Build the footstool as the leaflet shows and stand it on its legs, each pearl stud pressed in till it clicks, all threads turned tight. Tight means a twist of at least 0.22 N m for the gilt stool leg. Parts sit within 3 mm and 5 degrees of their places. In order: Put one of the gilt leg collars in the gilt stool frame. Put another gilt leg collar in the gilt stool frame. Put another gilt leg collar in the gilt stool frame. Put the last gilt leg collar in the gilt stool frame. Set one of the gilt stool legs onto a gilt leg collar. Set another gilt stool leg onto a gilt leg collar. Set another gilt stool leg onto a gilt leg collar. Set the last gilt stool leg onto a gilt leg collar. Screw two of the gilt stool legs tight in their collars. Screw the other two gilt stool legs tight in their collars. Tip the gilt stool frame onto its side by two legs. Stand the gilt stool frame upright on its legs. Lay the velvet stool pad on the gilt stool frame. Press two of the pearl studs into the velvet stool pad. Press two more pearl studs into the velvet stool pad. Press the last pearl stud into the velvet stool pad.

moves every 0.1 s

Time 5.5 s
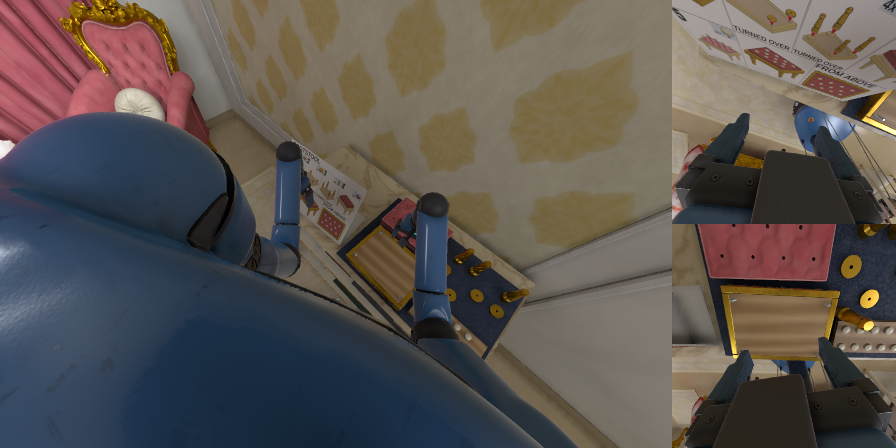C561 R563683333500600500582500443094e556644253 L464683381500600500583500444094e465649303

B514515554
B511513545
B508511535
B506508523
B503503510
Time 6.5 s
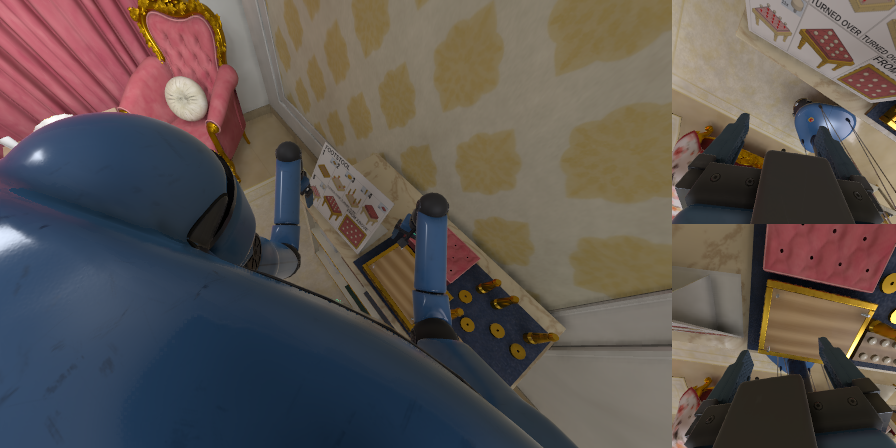C561 R562682334500600500583501444094e555644257 L463682381500600500583500444094e462649305

hold
hold
hold
hold
R495514504505485499462
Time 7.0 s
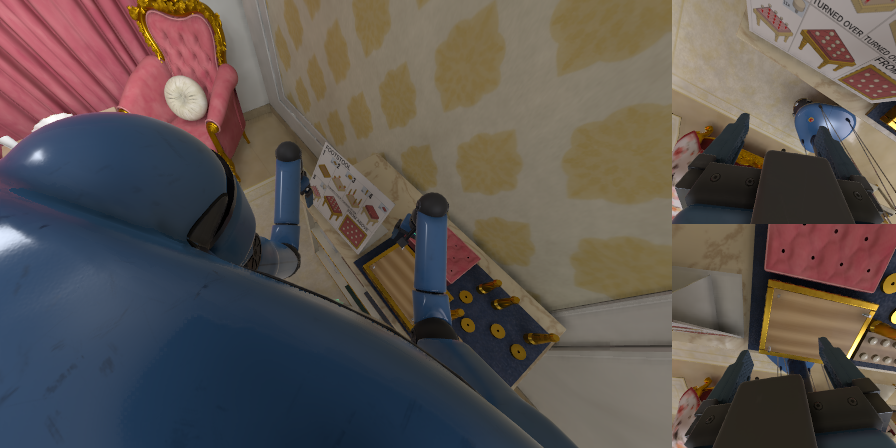C561 R562683334500600502584501446094e555644257 L463682381500600500583500444094e463649305

R489528511510469497500
R484538516514459496500
R481542518517452497500
R478544517518449500500
R479542516517451503500
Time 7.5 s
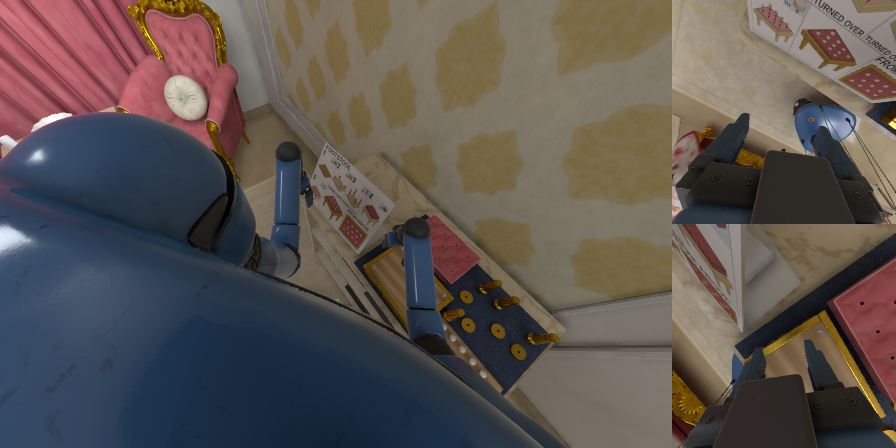C561 R553704343490596527596502528056e554648248 L464682381500600500583500444094e463649305

R484534512513463503500
R488526508509477503500
R492519505505489502500
R497513502
R499506501
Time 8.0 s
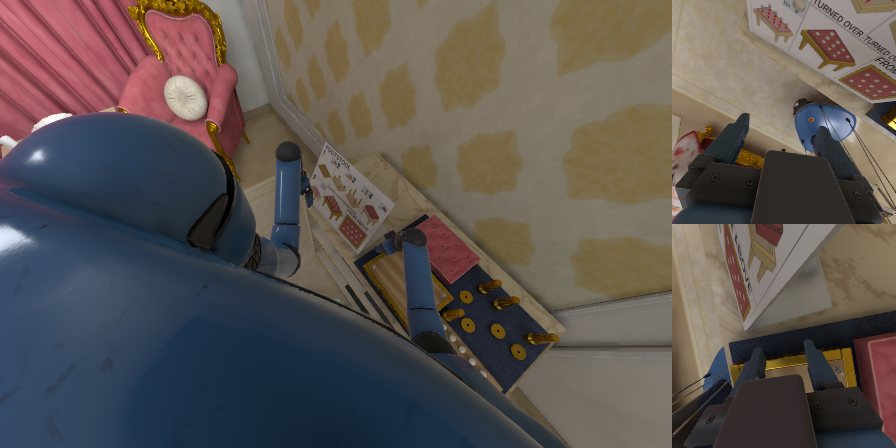C561 R548715346478592533584500555056e554648248 L464682381500600500583500444094e463649305

R500503500
hold
hold
hold
hold
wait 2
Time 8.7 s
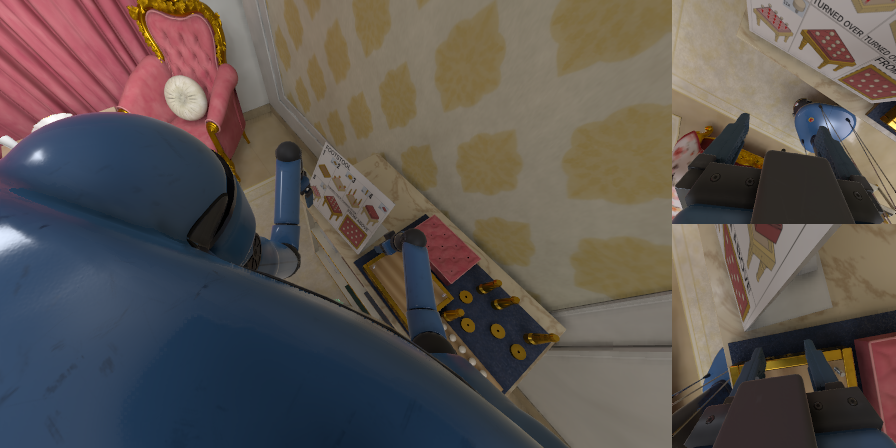C561 R548715346478592533584500555056e554648248 L464682381500600500583500444094e463649305

R499501500
R499502501
hold
R500501500
hold
R500503500
R500513501
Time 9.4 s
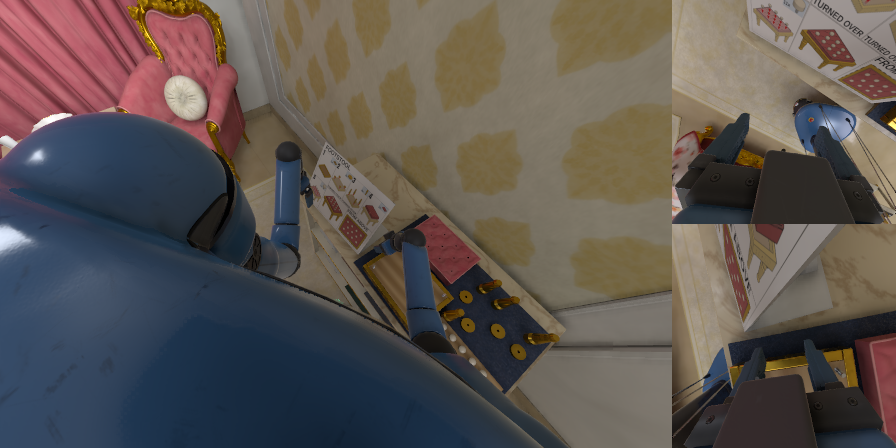C561 R548716346478592533584500555056e554648249 L464682381500600500583500444094e463649305

R500524501
R501529499500499499500
R502527498
R503516497
R504506495
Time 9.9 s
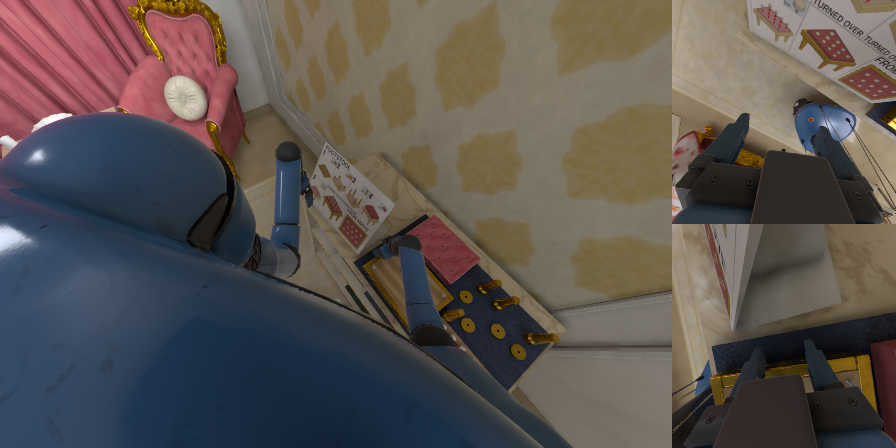C561 R548727346478592533583500555056e555646252 L464682381500600500583500444094e463649305

R505504491
R506505488
R506505489
R504505492
R501504496
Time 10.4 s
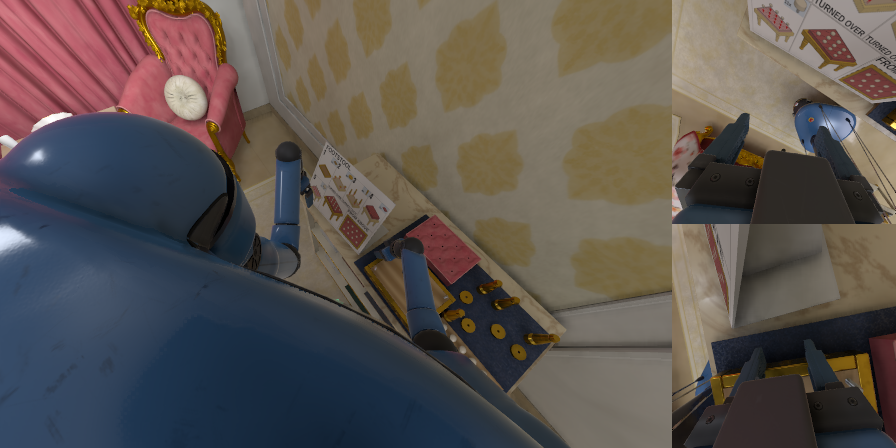C561 R550726345478592534584500555056e555647250 L464682381500600500583500444094e463649305

R499504499
hold
R500503499
hold
hold
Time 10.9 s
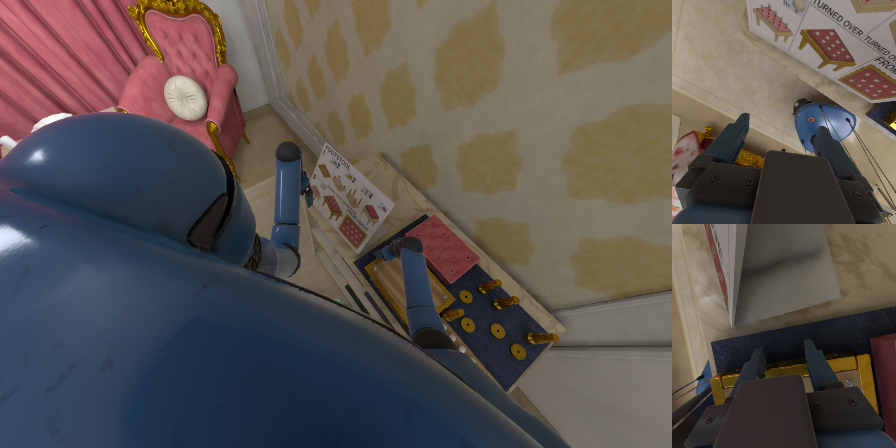C561 R549727345478592533583500555056e555647251 L464682381500600500583500444094e463649305

R503488497
R508475495500502500510
R523470488498511499500
R538474479495522498500
R549485473493530498500
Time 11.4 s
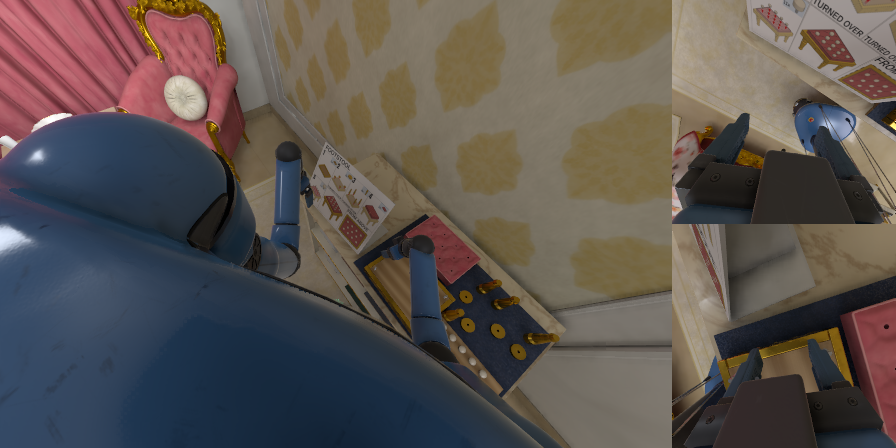C561 R559715340485593533591500541066e556650242 L464682381500600500583500444094e463649305

R555497470492534498500
R557503468491536499500
R557503468491536500500
R557503468492536501500
R556503467492536501500
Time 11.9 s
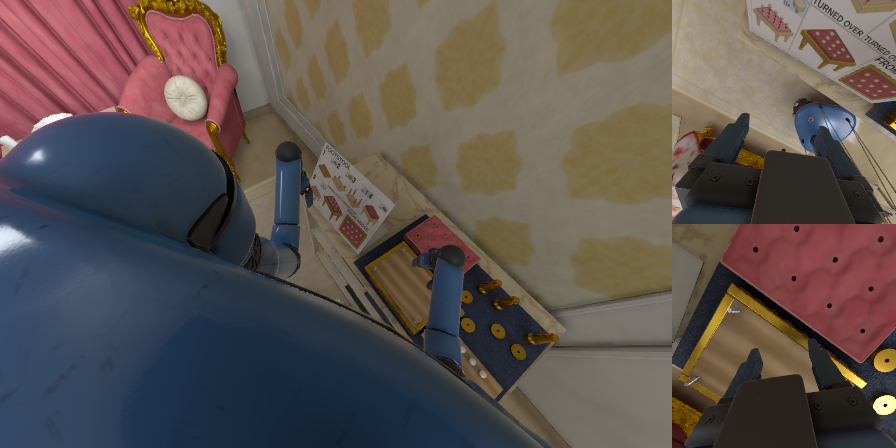C561 R589715323504598521597502476066e559651236 L464682381500600500583500444094e463649305

R555502466492536502500
R555502467492537504500
R554502467493536505500
R552503468494535505500
R547509471495532505500
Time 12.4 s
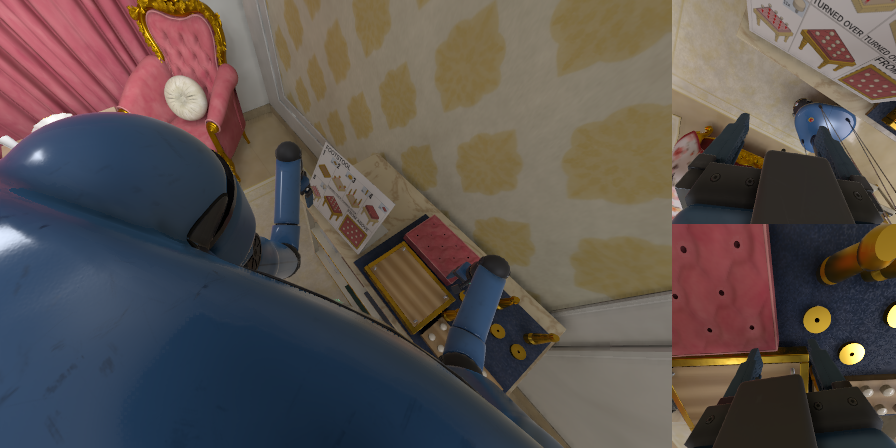C561 R618716305504600504561501420066e569649239 L464682381500600500583500444094e463649305

R539514477496526504500
R524516486497515502500
R510516494
R502515498
R501511500
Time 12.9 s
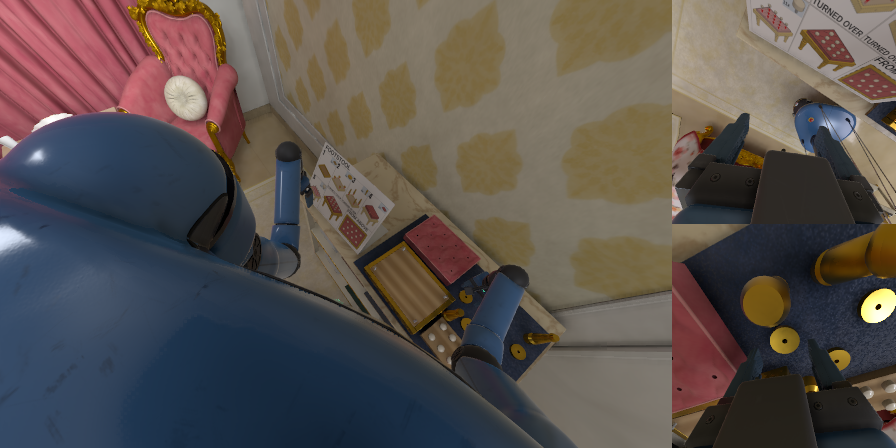C561 R630723298500600500539500408066e576646242 L464682381500600500583500444094e463649305

R500507500
hold
hold
hold
hold
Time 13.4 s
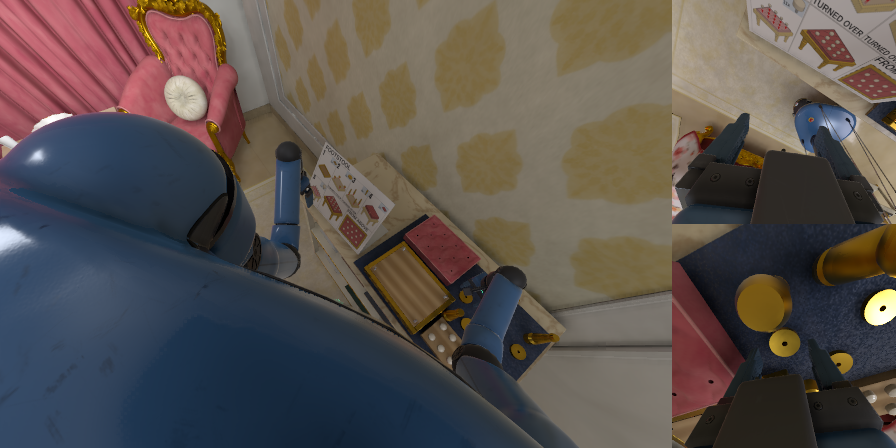C561 R630725298500600500539500408066e576646242 L464682381500600500583500444094e463649305

R500512500
R500522499
R500521499
R500515500
R500508500
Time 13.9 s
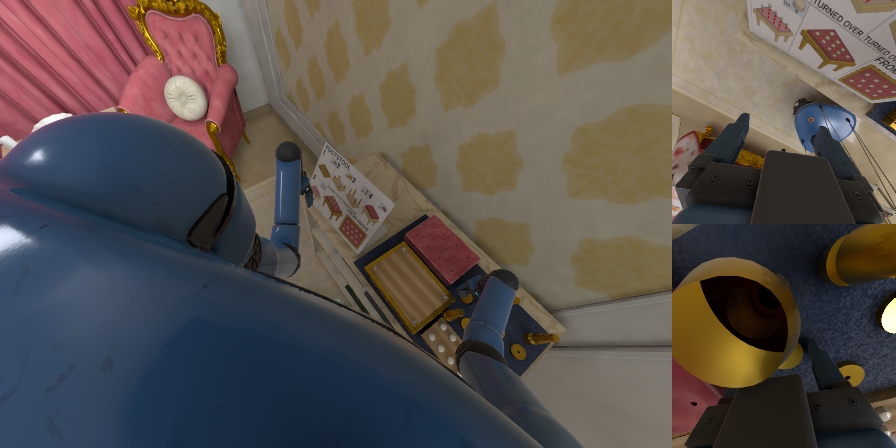C561 R630733298500600499539499408066e578645244 L464682381500600500583500444094e463649305

hold
R500501500
R500501500501500501476
hold
R500502500500500500500
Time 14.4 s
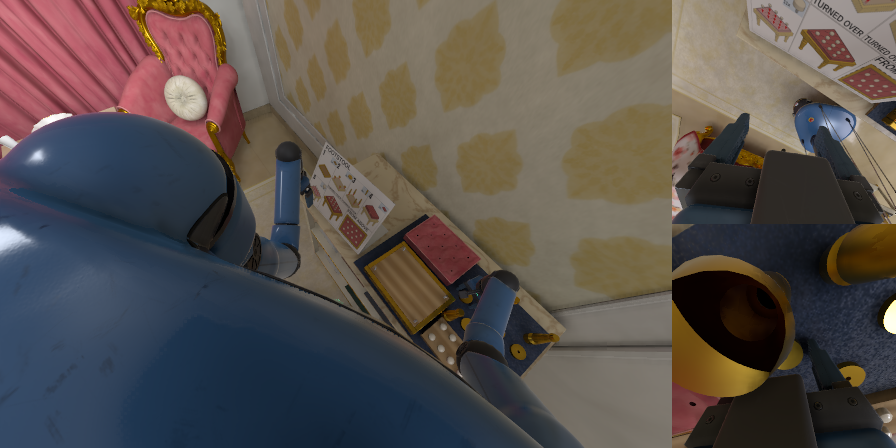C561 R630733298500600500539501408066e579645244 L464682381500600500583500444094e463649305

R500502500
hold
hold
hold
hold
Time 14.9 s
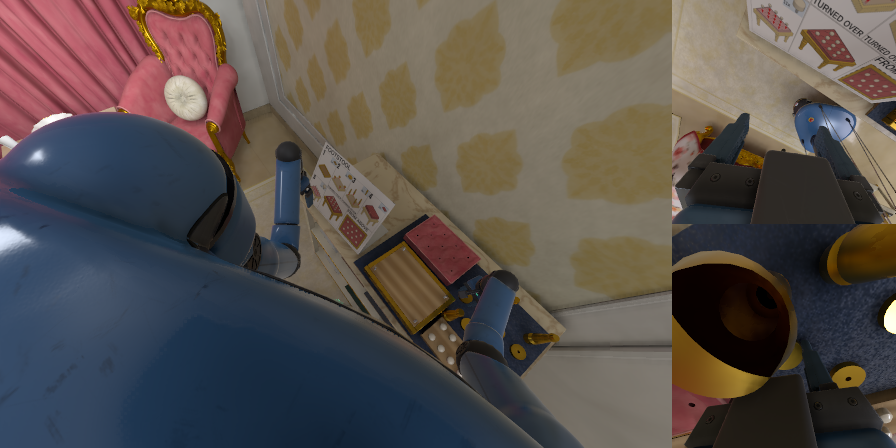C561 R630733298500600500539500408046e579645244 L464682381500600500583500444094e463649305

hold
hold
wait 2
R499486501
R495470505
R484460513500496500500
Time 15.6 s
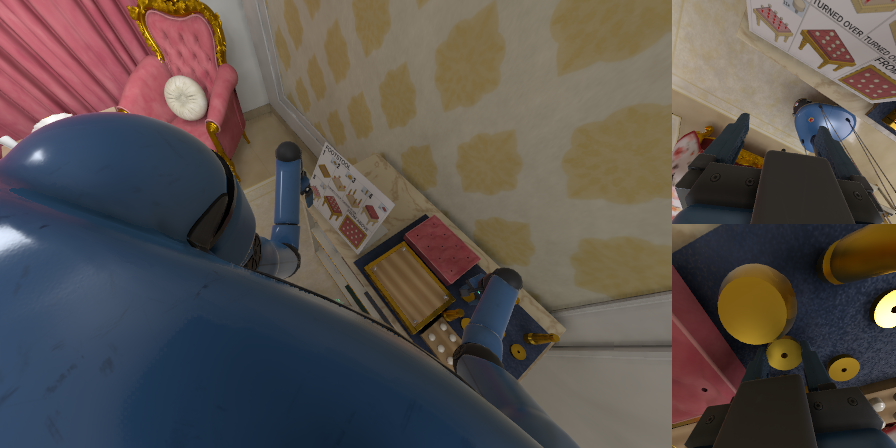C561 R629727299500600500539500408046e576646242 L464682381500600500583500444094e463649305

R472458522500491500500
R461469532499488500500
R453484539499487501500
R450494543500486501500
R449501543500486501500
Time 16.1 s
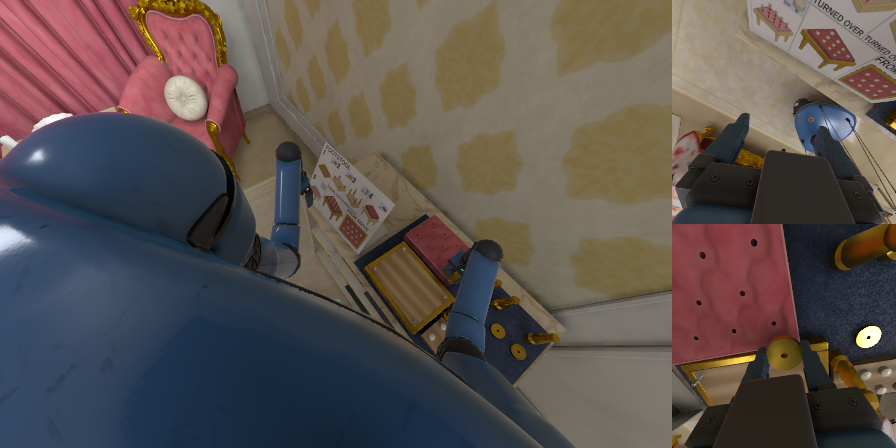C561 R608712316500600500558500419046e569647247 L464682381500600500583500444094e463649305

R449503543500486501500
R448503543501486500500
R449503541501487500500
R453503539501488501500
R463503532500491501500
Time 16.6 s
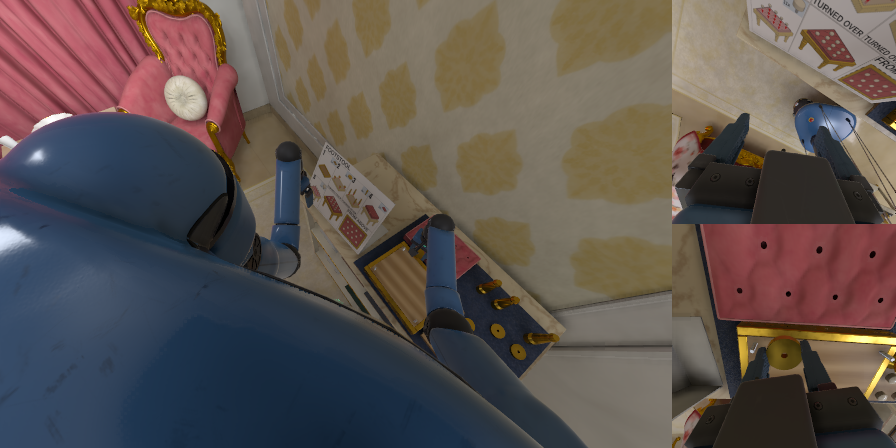C561 R580714339500600500577500436046e562640263 L464682381500600500583500444094e463649305

R474504522500494500500
R486506512
R495508504501499501500
R498506500
R500503500
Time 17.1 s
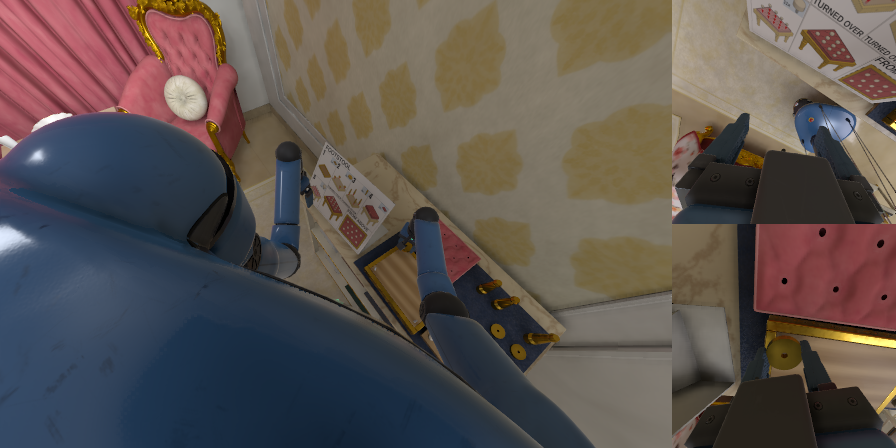C561 R572716345499600500580501440046e560636269 L464682381500600500583500444094e463649305

R500502500
hold
hold
hold
hold
hold
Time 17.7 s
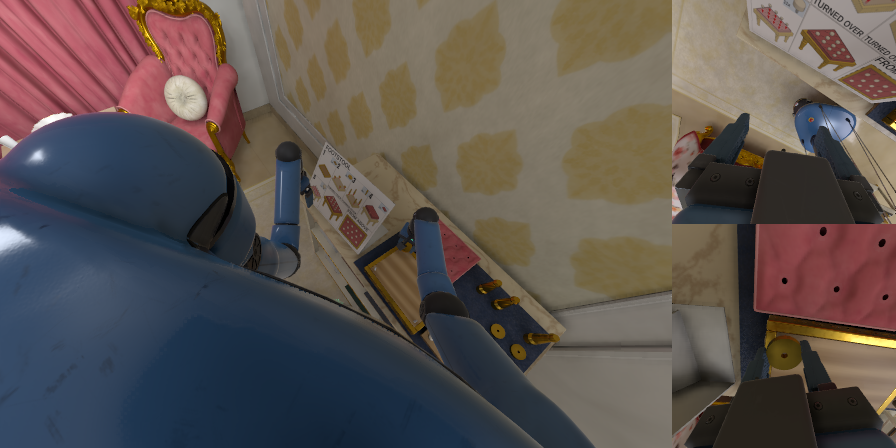C561 R572717345499600500580501440046e560636269 L464682381500600500583500444094e463649305

R500503500
R500506500
R500507501
R500507501
R500506501
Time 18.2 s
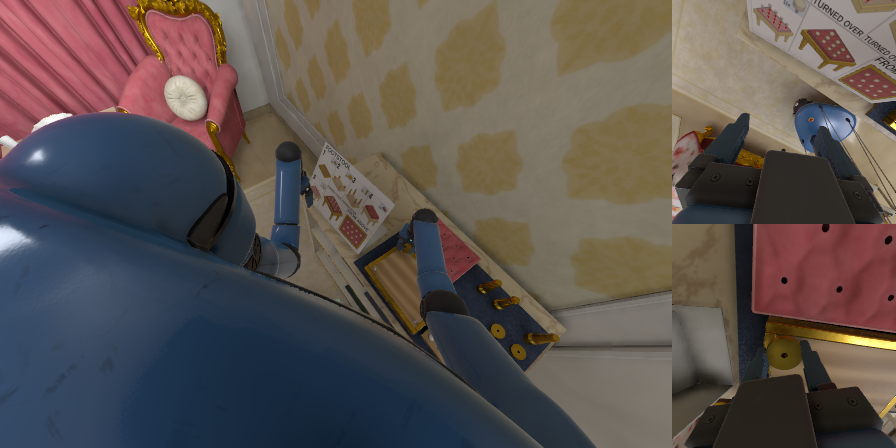C561 R572719345499600500580501440046e560635270 L464682381500600500583500444094e463649305

R500506501
R500507500
R500507500
R500507500
R500507500
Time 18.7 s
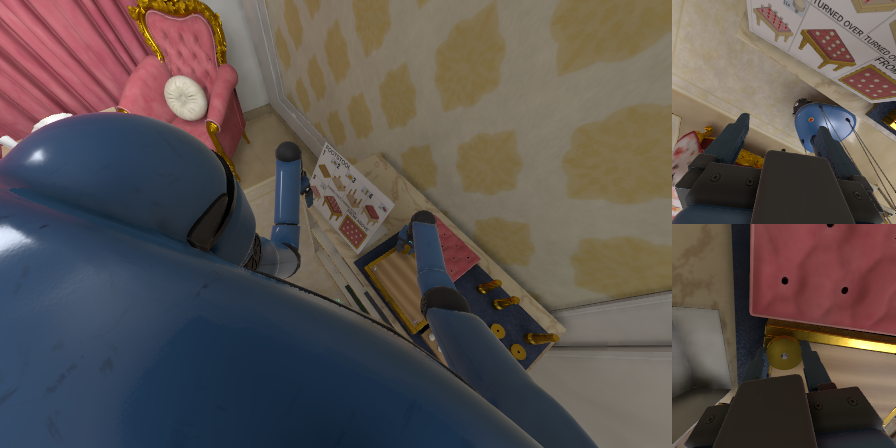C561 R572722345499600500580501440046e561634272 L464682381500600500583500444094e463649305

R500507501
R500506501
R500506500500500499516
hold
R500502500500500500500
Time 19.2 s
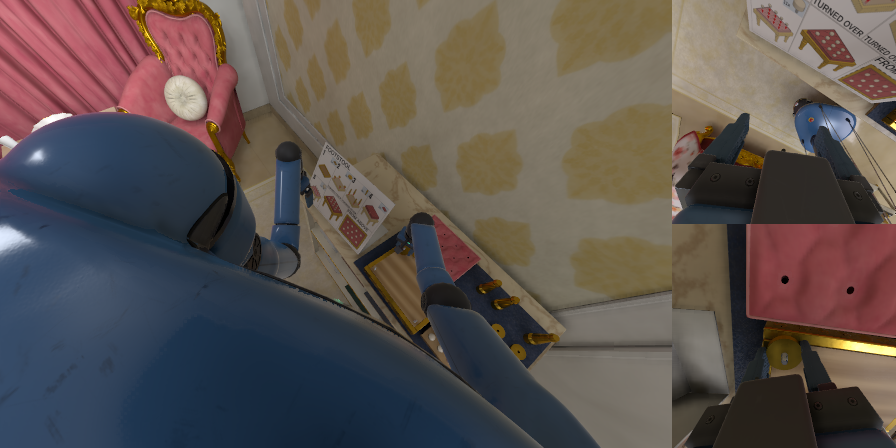C561 R572724345500600500580500440046e561633273 L464682381500600500583500444094e463649305

hold
R500502500
hold
hold
hold
R502488499
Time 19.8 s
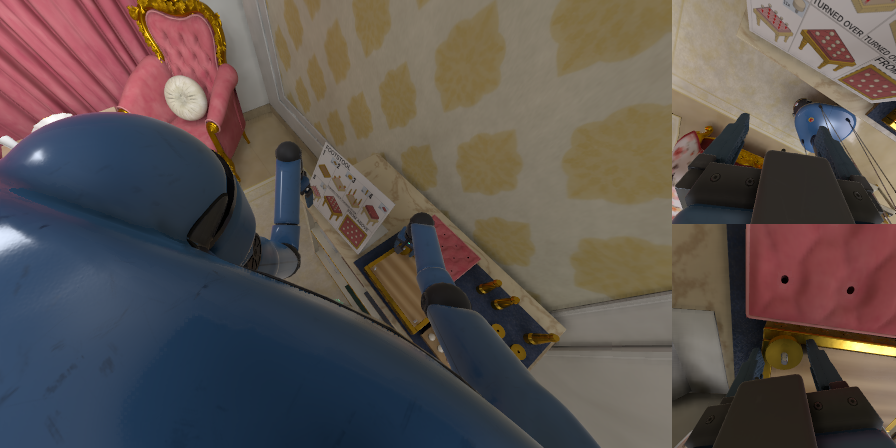C561 R572725345500600500580500440062e561633273 L464682381500600500583500444094e463649305

R506474495500500500504
R518470482500502500500
R531474469500503500500
R539487461500504500500
R543500457499505500500
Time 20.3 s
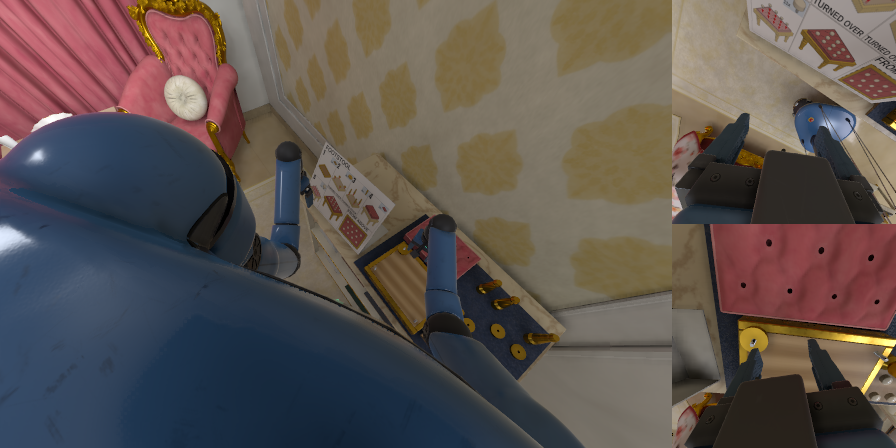C561 R584711334500600501578500437066e563644257 L464682381500600500583500444094e463649305

R545507455499505500500
R545508456500504500500
R544508456500504500500
R543508456499505500500
R544508456499505499500
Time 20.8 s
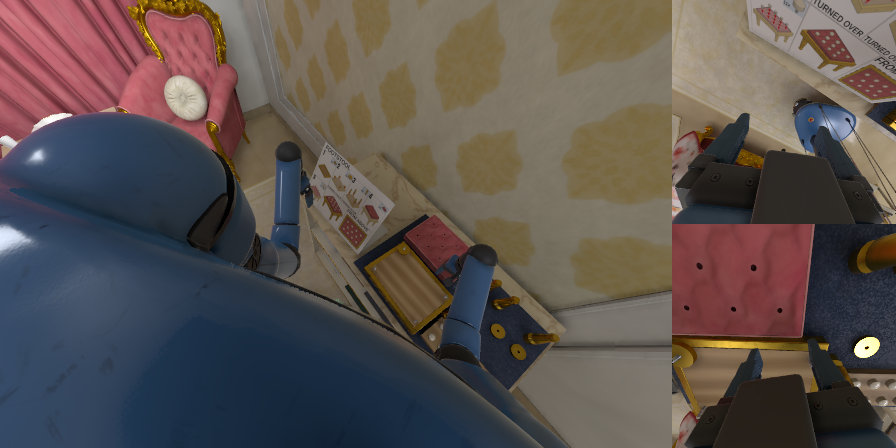C561 R608715309499600500572501430066e567649241 L464682381500600500583500444094e463649305

R544509456500504499500
R544509456500504499500
R544508456499505499500
R544508456499505500500
R544508457500504500500
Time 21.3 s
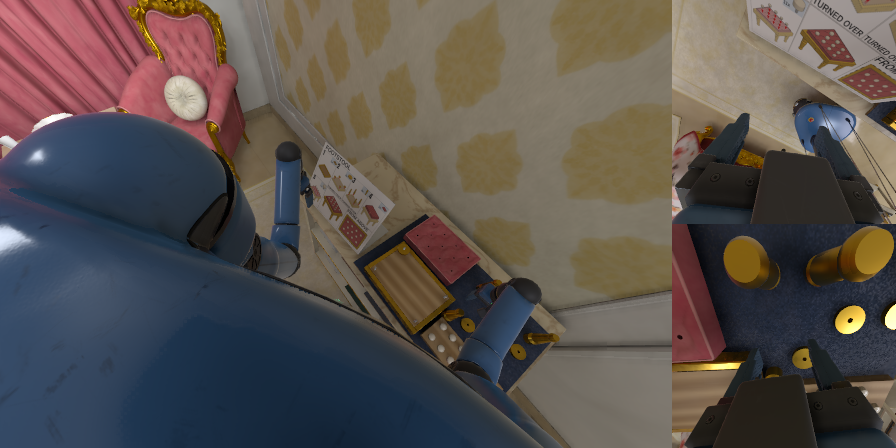C561 R633719285499600500566501425066e573650234 L464682381500600500583500444094e463649305

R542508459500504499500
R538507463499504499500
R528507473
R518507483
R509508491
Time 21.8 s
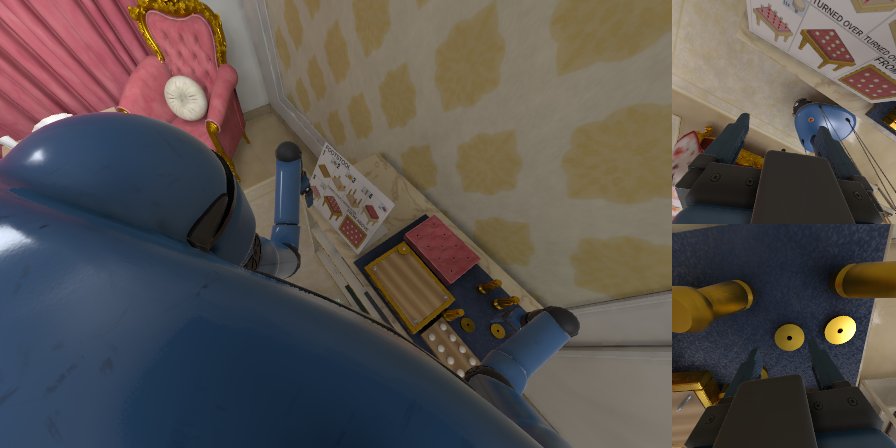C561 R650723268500600500562500421066e581648231 L464682381500600500583500444094e463649305

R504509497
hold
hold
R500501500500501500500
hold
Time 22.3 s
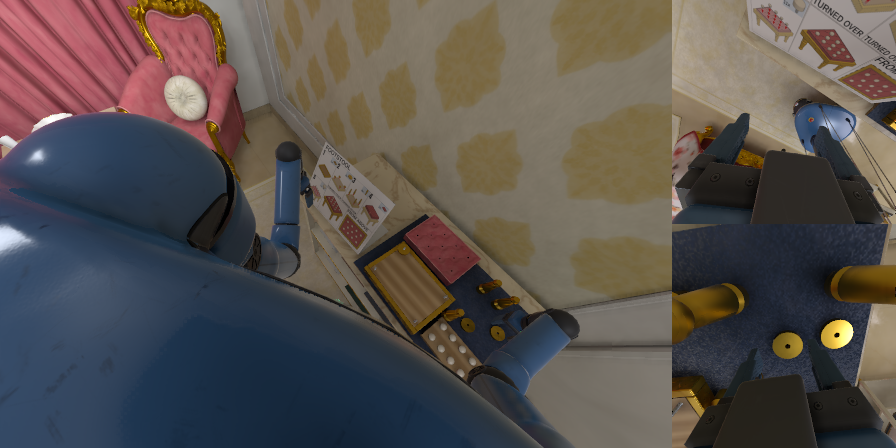C561 R651725267500600500561500421066e582647232 L464682381500600500583500444094e463649305

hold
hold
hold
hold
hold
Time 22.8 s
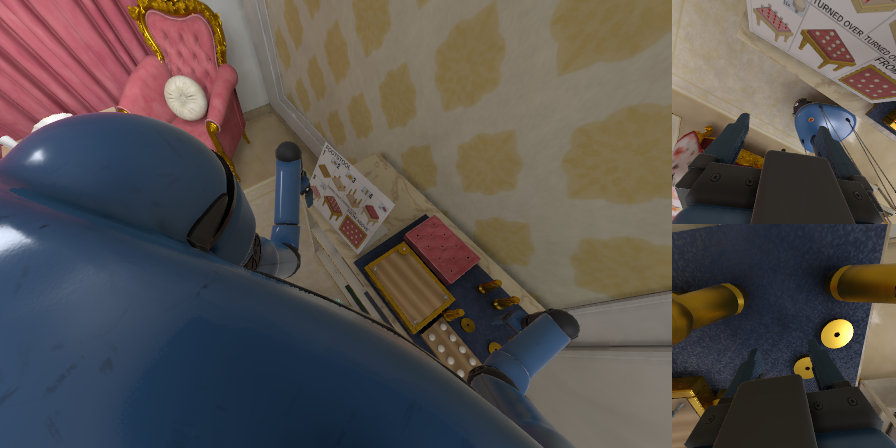C561 R651725267500600500561500421066e582647232 L464682381500600500583500444094e463649305

R508500490500513500500
R516498479500527500500
R522496471500537500500
R525496468500540500500
R521498473500529500500
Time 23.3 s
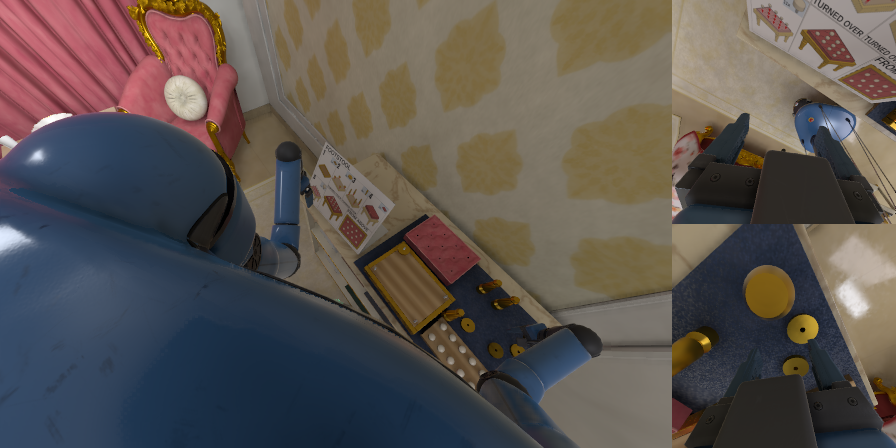C561 R660723256500600500515500401066e587646229 L464682381500600500583500444094e463649305

R514501482500515500500
R507506491500506499500
R502509497
R500506499
hold
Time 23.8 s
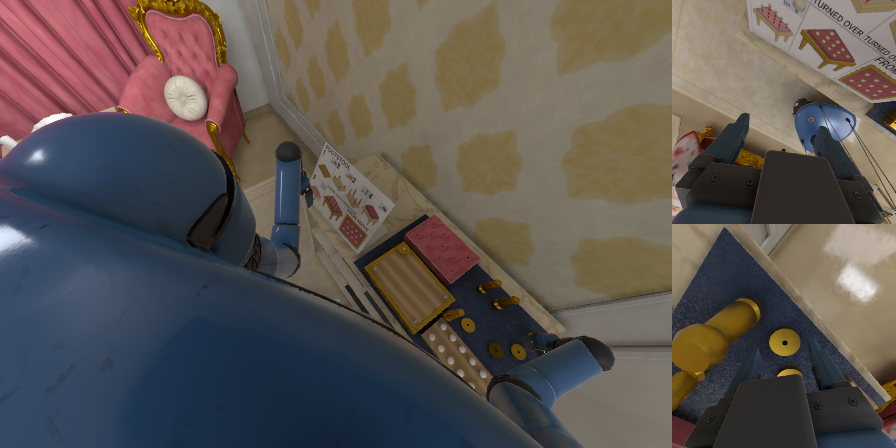C561 R664725250500600500500500400066e590644228 L464682381500600500583500444094e463649305

hold
hold
hold
hold
R500509500
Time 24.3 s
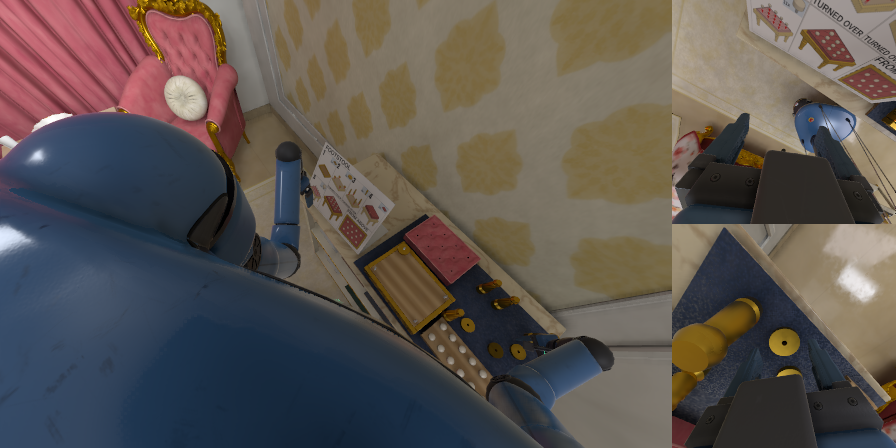C561 R664725250500600500501500400066e590645228 L464682381500600500583500444094e463649305

R500516500
R500517500
R501515500
R500513500
R500509500
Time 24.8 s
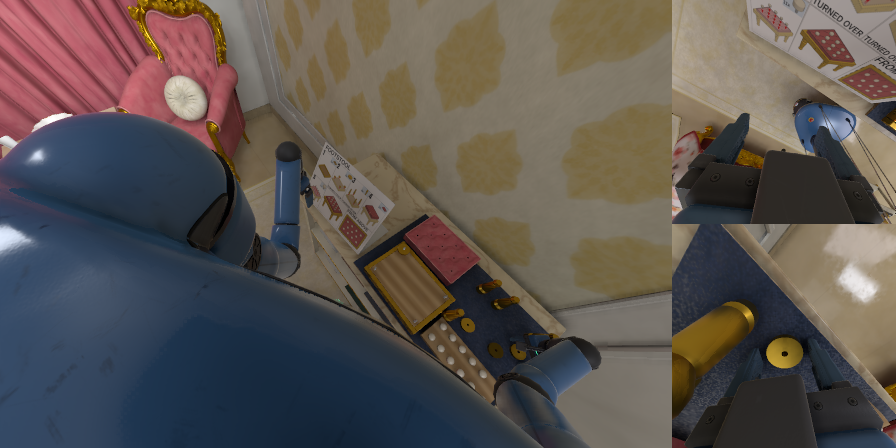C561 R663733250500600500501500400066e593643229 L464682381500600500583500444094e463649305

R500505500
hold
hold
R500501500500500500476
hold
hold
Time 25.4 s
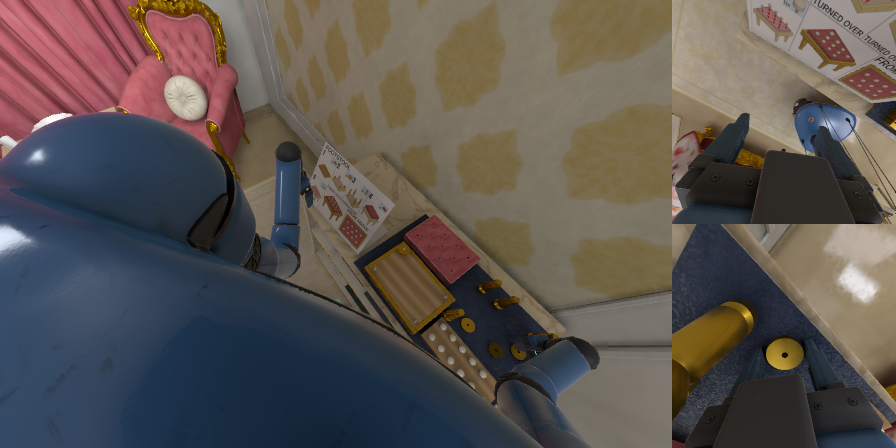C561 R663733250500600500501500400051e594643229 L464682381500600500583500444094e463649305

hold
hold
R501502500
hold
hold
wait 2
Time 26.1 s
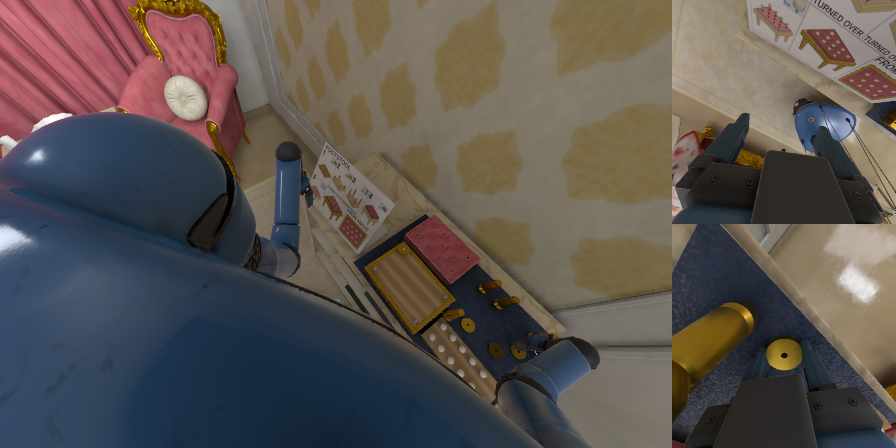C561 R664733250500600500501500400047e594642229 L464682381500600500583500444094e463649305

hold
hold
R501503500
hold
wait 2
R498489500
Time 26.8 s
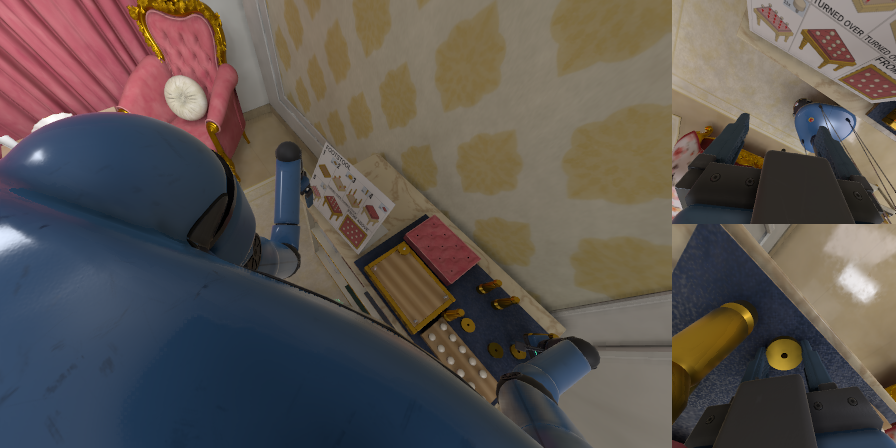C561 R664733250500600500501500400047e595642229 L464682381500600500583500444094e463649305

R493475502500498500500
R478470506500489500500
R463470510500480500500
R450479513500475501500
R443489515500473501500
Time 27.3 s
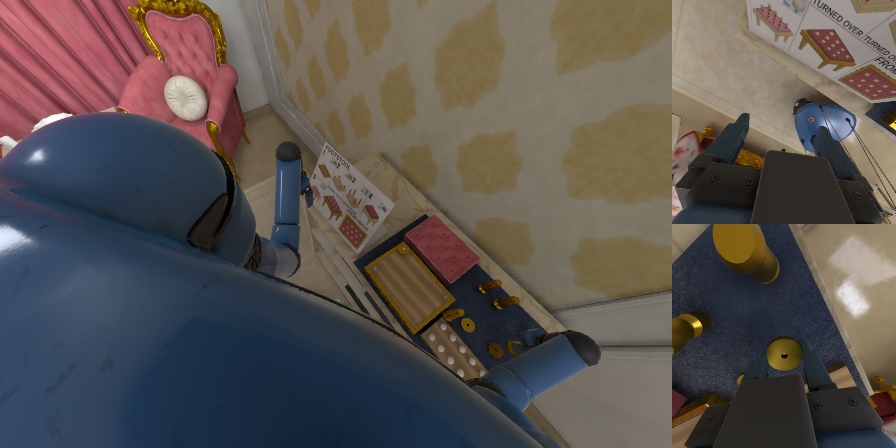C561 R649719254501600500526500403047e575650225 L464682381500600500583500444094e463649305

R441496516500472500500
R441498517500472500500
R440499516500474501500
R440499516500478501500
R440498516501486501500
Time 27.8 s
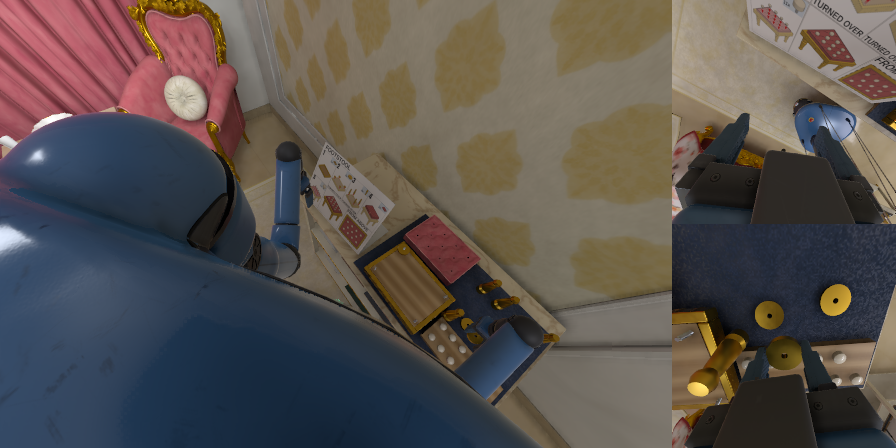C561 R616717263501600500568499427047e552654216 L464682381500600500583500444094e463649305

R440498516
R440498516
R441499516
R445499515500500501500
R451499514
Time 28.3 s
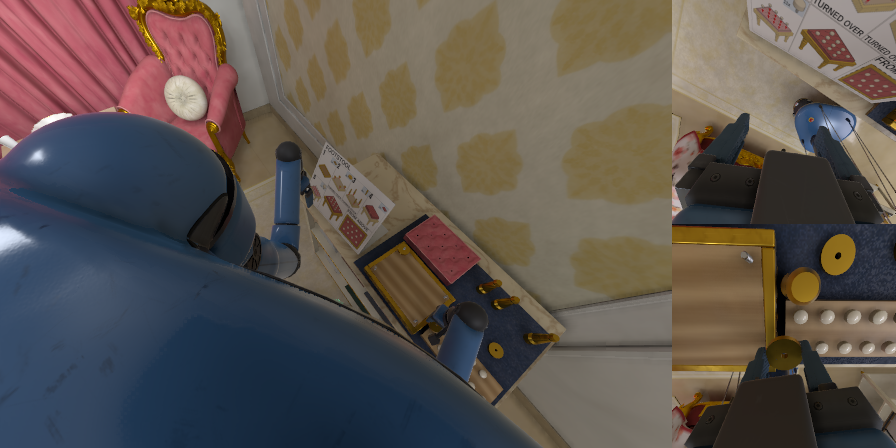C561 R585715271501600500571499430047e544653203 L464682381500600500583500444094e463649305

R463500510
R476502506
R487505504
R494508502
R498507501
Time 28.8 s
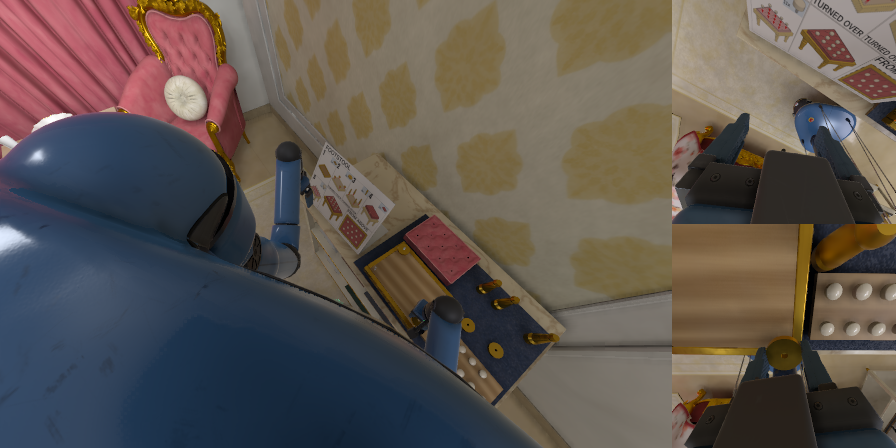C561 R573716274500600500571500430047e546652199 L464682381500600500583500444094e463649305

hold
hold
hold
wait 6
R499504499
R499506499
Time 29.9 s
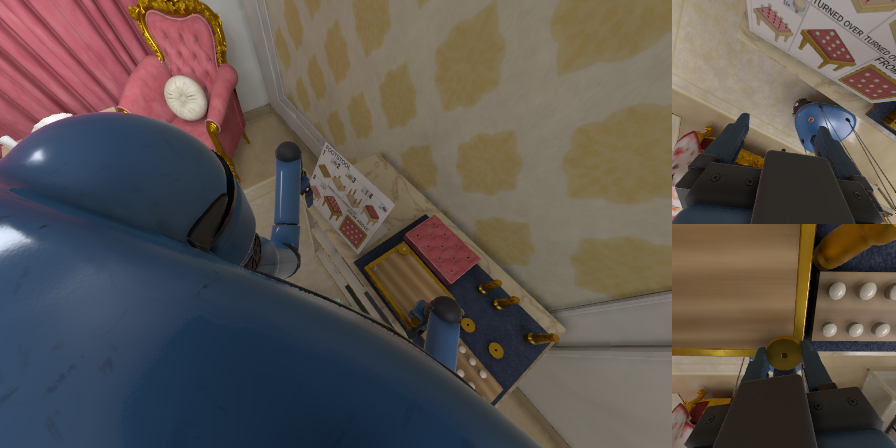C561 R572718274500600500571500430047e546652199 L464682381500600500583500444094e463649305

R499507499
R500507500
R500507500
R500506500
R500506500
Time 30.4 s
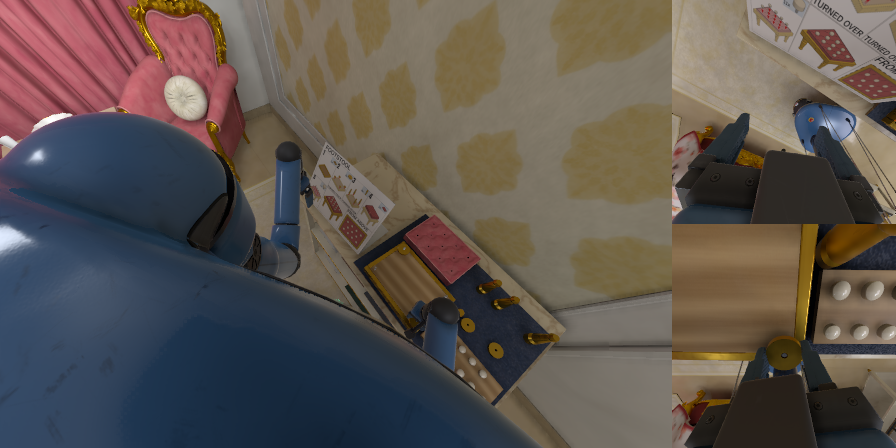C561 R572721274500600500571500430047e546652199 L464682381500600500583500444094e463649305

R500507500
R500507500
R500506500
R500506500
R500507500500500500515
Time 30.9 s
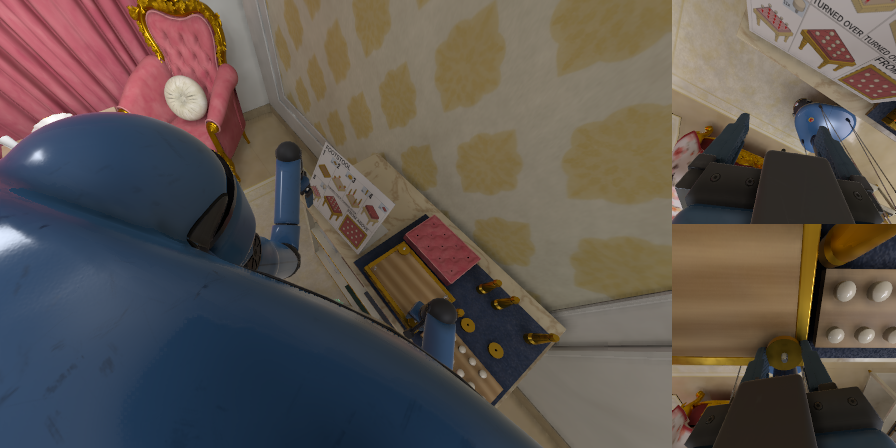C561 R572724274500600500571500430047e546652200 L464682381500600500583500444094e463649305

R500505500
hold
hold
hold
hold
R503486498
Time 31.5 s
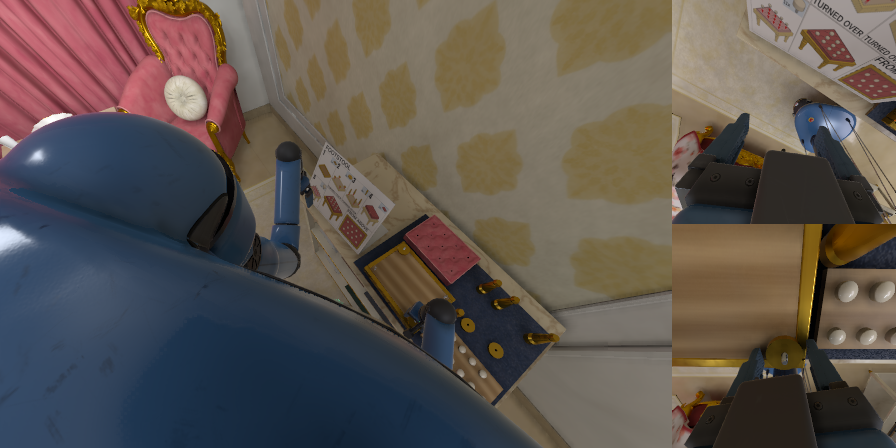C561 R572724274500600500571500430062e546652200 L464682381500600500583500444094e463649305

R509472494500500500504
R524471483500502500500
R540478473500503500500
R550492467500503500500
R555505466499503499500
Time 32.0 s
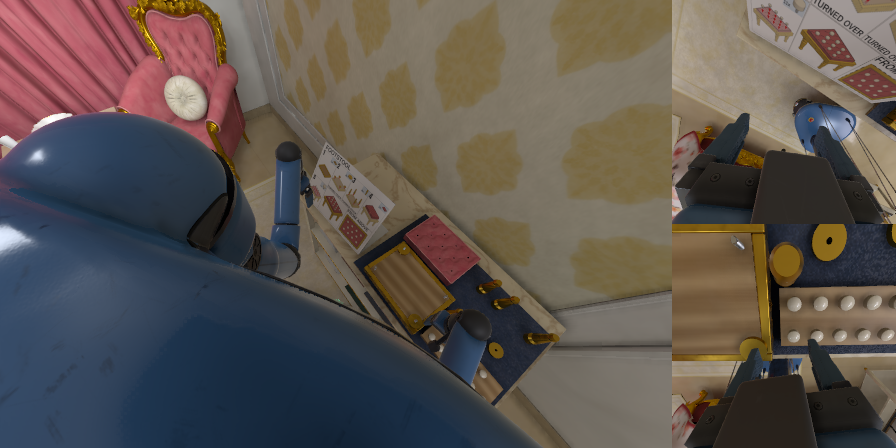C561 R588712264499600501569501428066e540652200 L464682381500600500583500444094e463649305

R560511470499503499500
R563512477499503499500
R565512485499504499500
R566512492499504499500
R565512497499503499500
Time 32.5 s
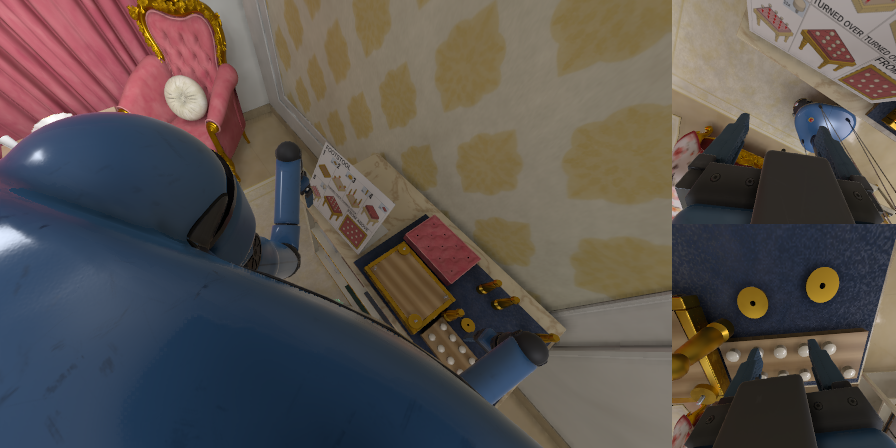C561 R619717254500600501564501423066e552654216 L464682381500600500583500444094e463649305

R562511500499503499500
R549509501
R534508501
R518509501
R506510500
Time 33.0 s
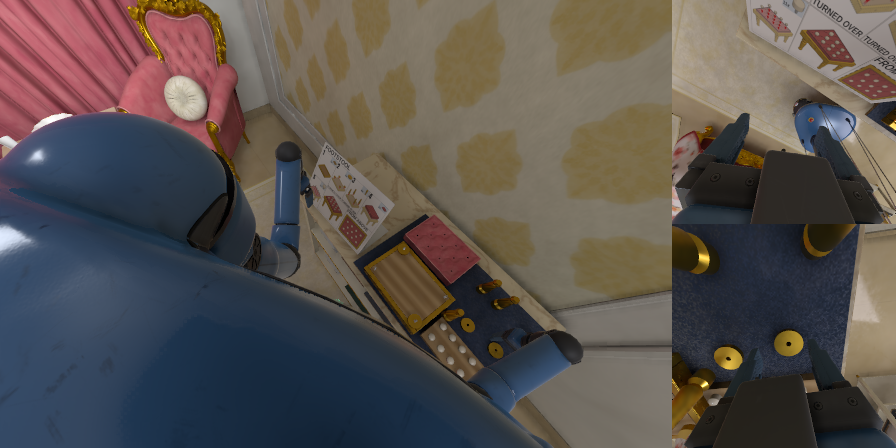C561 R644723254500600500562500421066e571651224 L463682381500600500583500444094e463649305

R501507500
R501502500500501500500
hold
hold
hold
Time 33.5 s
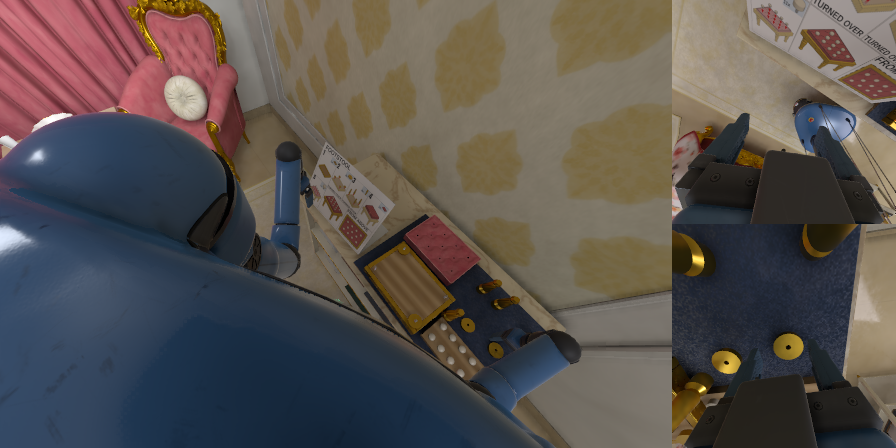C561 R645724254500600500561500421066e572651224 L464682381500600500583500444094e463649305

R498509496
R496515492
R497517493
R499516497
R500513499
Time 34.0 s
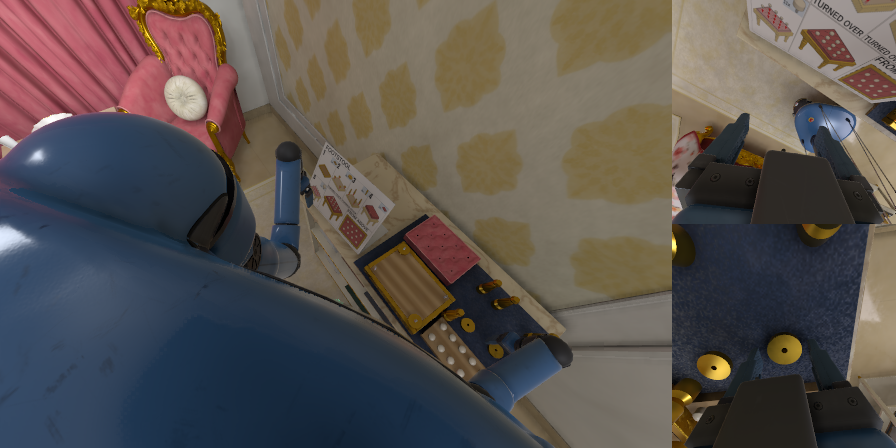C561 R644731251500600500561500421066e572651224 L464682381500600500583500444094e463649305

R501510500
R500506500
hold
hold
R500501500500499500476
